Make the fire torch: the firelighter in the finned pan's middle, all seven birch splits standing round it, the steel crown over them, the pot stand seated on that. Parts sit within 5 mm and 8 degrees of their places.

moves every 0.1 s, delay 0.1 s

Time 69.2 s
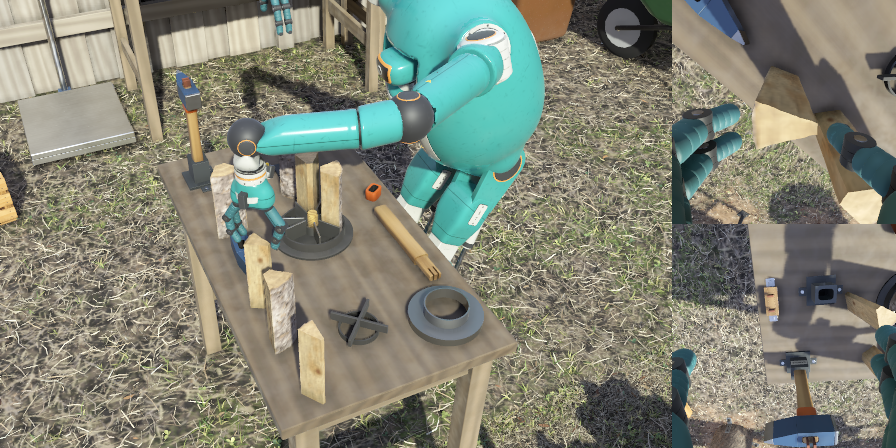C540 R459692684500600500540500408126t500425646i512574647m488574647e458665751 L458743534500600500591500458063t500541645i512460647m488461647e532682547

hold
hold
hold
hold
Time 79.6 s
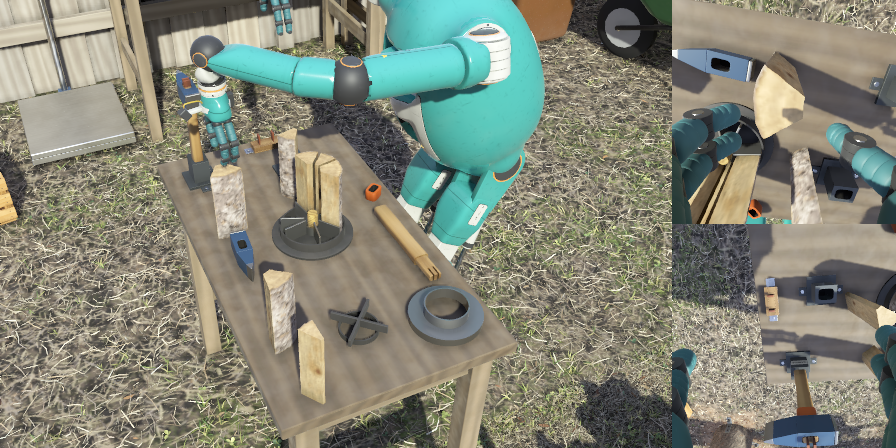C540 R459692684500600500540500408126t500425646i512574647m488574647e458665751 L434732598501600501450500587063t500540645i512461647m488460647e505680578

hold
L501509498
L502518497500501500500
L502526497
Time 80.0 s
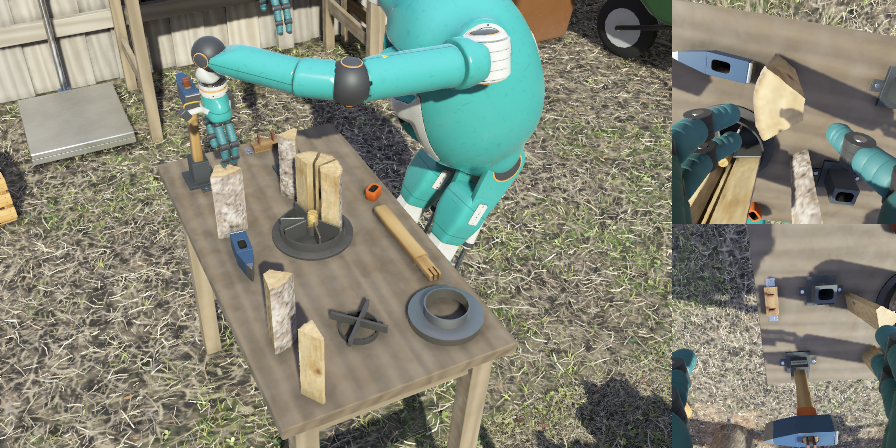C540 R459692684500600500540500408126t500425646i512574647m488574647e458665751 L434733598500600500450500587063t500540645i512461647m488460647e505681577

L501528498500501501500
L500527500
L500520500
L500511500
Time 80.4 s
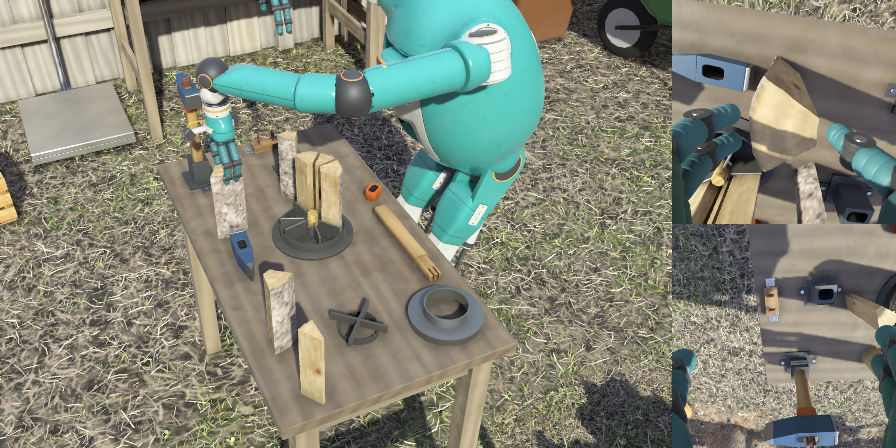C540 R459692684500600500540500408126t500425646i512574647m488574647e458665751 L434745597500600500451500587063t500540645i512461647m488460647e506687576

L500504500
hold
hold
Lt500495501i500505500m500505500
hold
